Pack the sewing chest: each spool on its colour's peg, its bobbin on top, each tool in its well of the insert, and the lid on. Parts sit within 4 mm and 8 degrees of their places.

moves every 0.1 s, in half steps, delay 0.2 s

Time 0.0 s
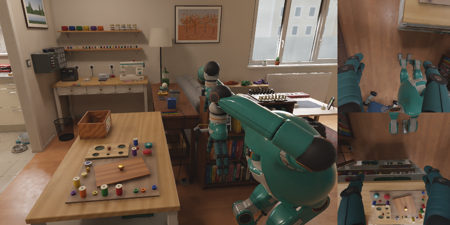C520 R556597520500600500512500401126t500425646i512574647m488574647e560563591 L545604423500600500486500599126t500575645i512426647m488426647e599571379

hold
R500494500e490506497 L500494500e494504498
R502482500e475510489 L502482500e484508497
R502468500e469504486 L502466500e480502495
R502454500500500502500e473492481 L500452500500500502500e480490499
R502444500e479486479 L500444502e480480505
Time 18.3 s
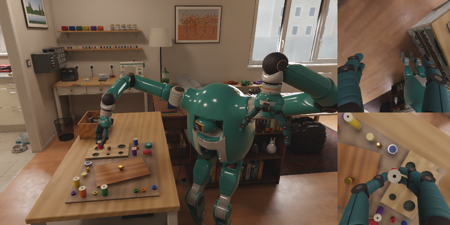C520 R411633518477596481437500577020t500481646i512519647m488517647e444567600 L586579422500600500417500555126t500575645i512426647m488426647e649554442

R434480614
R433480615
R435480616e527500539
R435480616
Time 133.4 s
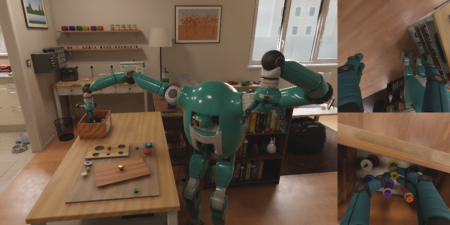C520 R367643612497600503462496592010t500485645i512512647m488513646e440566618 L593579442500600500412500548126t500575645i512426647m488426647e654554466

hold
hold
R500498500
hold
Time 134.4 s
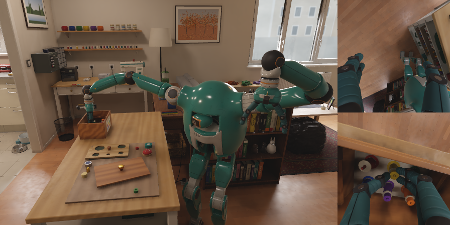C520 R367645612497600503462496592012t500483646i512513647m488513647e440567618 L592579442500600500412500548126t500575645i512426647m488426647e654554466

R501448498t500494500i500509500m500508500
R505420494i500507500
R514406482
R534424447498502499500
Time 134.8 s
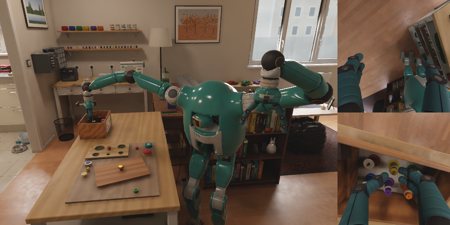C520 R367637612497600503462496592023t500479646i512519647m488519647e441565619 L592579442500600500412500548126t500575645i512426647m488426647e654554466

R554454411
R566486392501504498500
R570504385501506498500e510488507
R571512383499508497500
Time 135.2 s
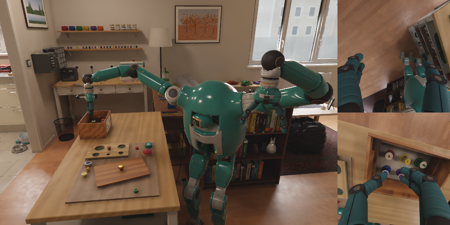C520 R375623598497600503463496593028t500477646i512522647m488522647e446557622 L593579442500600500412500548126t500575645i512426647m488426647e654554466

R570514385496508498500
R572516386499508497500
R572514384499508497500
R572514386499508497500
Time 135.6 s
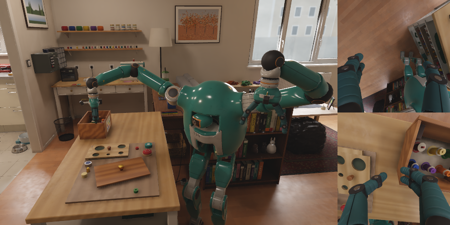C520 R390626573497600503468496595028t500477646i512522647m488522647e447555622 L592579442500600500412500548126t500575645i512426647m488426647e654554466

R572514386499508497500
R572514386499510497500
R572514386499510497500
R572514386500508500500
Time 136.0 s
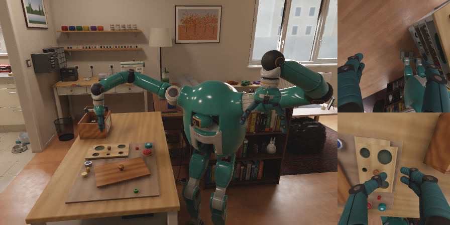C520 R406629548498600504473496596028t500477646i512522647m488522647e440564615 L593579442500600500412500548126t500575645i512426647m488426647e654554466

R572514386500508500500e470564404
R570512385499508497500
R569512387499508497500
R572514386500508500500
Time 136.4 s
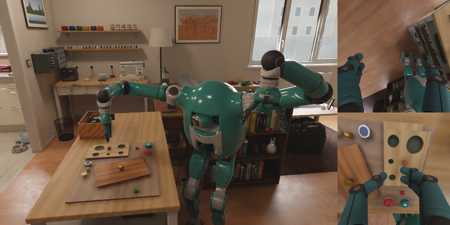C520 R421632524498600504480496598028t500477646i512522647m488522647e432579598 L592579442500600500412500548126t500575645i512426647m488426647e654554466

R572514386500508500500
R572514386500508500500
R571514388500508500500
R573514387498508499500e540502390
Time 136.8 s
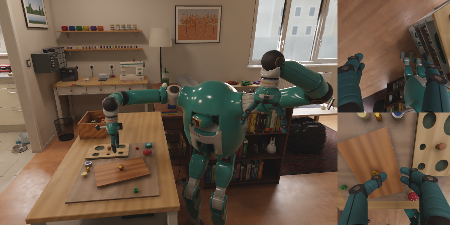C520 R436635499499600504486496599028t500477646i512522647m488522647e432589573 L592579442500600500412500548126t500575645i512426647m488426647e654554466

R572512386498508499500e550490389
R569512387499506502500e562494392
R570514390499504502500
R565514399498504499500
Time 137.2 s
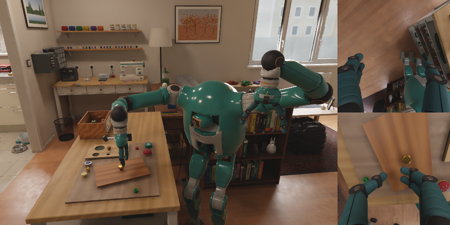C520 R452638474500600504492496600028t500477646i512522647m488522647e441591547 L592579442500600500412500548126t500575645i512426647m488426647e654554466

R557516410
R540522435
R523526460
R509520482
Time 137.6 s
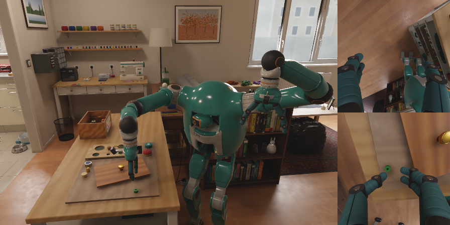C520 R465641453500600504494496600028t500477646i512522647m488522647e458591526 L593579442500600500412500548126t500575645i512426647m488426647e654554466

hold
hold
R500500500
R500502500
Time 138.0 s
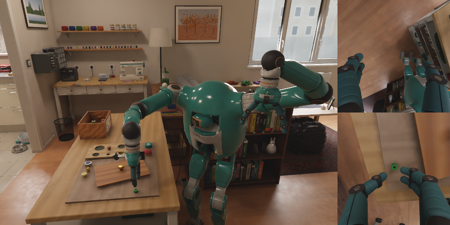C520 R467645449500600503494497600028t500477646i512522647m488522647e464591521 L592579442500600500412500548126t500575645i512426647m488426647e654554466

R500516500499502502500
R497534501
R496546503
R499550502
R502542501
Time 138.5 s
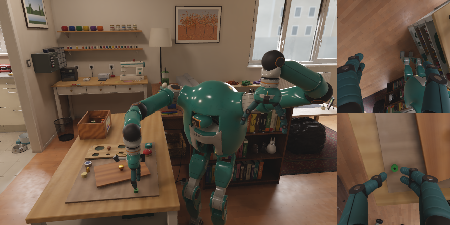C520 R467648449499600503495497600028t500477646i512522647m488522647e464593522 L593579442500600500412500548126t500575645i512426647m488426647e654554466

R500530500
R498514499
R500506500
hold
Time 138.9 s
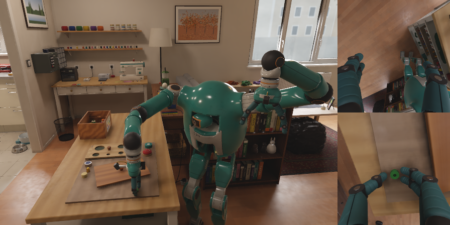C520 R467657450499600503495497600028t500477646i512522647m488522647e464598522 L593579442500600500412500548126t500575645i512426647m488426647e654554466

hold
R499502502t500505500i500494500m500495500
R499500502
Ri500494500m500495500
Rt500505500i500494500m500495500
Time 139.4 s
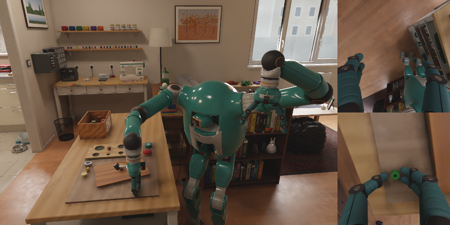C520 R467657449499600502495498600026t500478646i512521647m488521647e464598522 L593579442500600500412500548126t500575645i512426647m488426647e654554466

Rt500505500i500494500m500495500
Rt500505500i500494500m500495500
Rt500500499i500498500m500494500
Rt500504498i500497498m500497498
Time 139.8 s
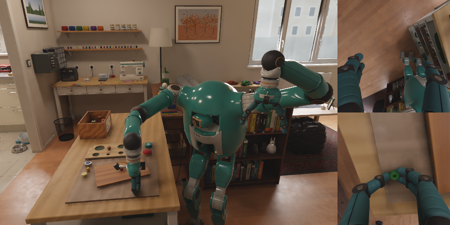C520 R467657450499600503495497600014t500483646i512514647m488515647e464598522 L593579442500600500412500548126t500575645i512426647m488426647e654554466

Rt500508497i500494497m500496497
R500498500t500512496i500493497m500494497
R500480500
R495458506t500508497i500494498m500494498
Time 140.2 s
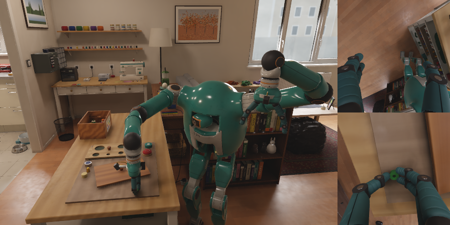C520 R467657450499600503495497600012t500484645i512512647m488513646e464598522 L592579442500600500412500548126t500575645i512426647m488426647e654554466

R479448532t500505498i500495498m500495498
R462452561
R444466588503500499500t500506498m500494498
R431476604t500508497i500494498
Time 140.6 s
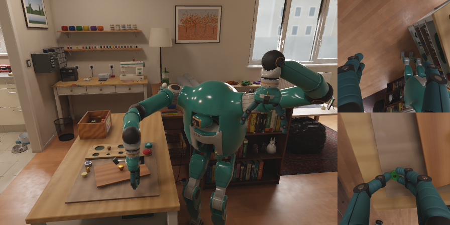C520 R465649452499600503495497600010t500485645i512512647m488514646e460594525 L593579442500600500412500548126t500575645i512426647m488426647e654554466

R427482613503502499500t500509497m500493498
R427482613504502500500i500493497
R427484613
R428484611504500502500
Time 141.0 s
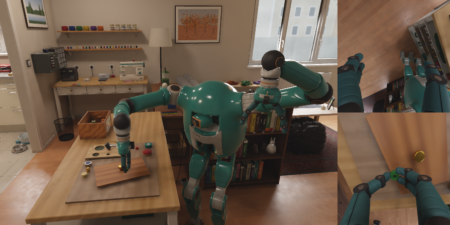C520 R451643474499600503495497600010t500485645i512512647m488514646e443593545 L592579442500600500412500548126t500575645i512426647m488426647e654554466

R428484611504502500500t500506498i500496499m500495498
R428482611504502500500
R428482611
R428482611504502502500i500495498
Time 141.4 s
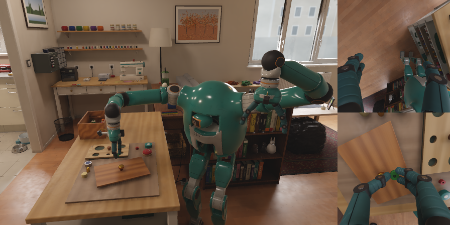C520 R435639499498600506496494600010t500485645i512512646m488514647e433588569 L592579442500600500412500548126t500575645i512426647m488426647e654554466

R425484612
R426484610504502502500
R428482611
R427482613506500501500
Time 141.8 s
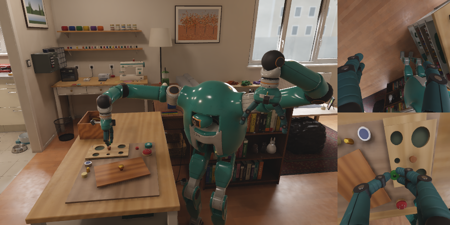C520 R419635523497600508497492600011t500485645i512512647m488514646e431580592 L593579442500600500412500548126t500575645i512426647m488426647e654554466

R427482613506502501500
R427484613504502502500
R427482613
R427482613504502502500
